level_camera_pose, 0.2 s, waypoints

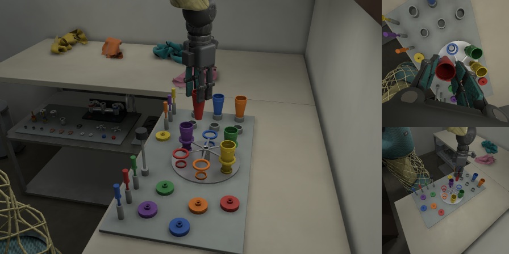R 23 420 871, 0 100 1, 60 0 -80, 39. Camera 627, 0 53 85, 100 0 0
R506605468500600501560500420039

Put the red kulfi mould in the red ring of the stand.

R499605457500600500560500420000
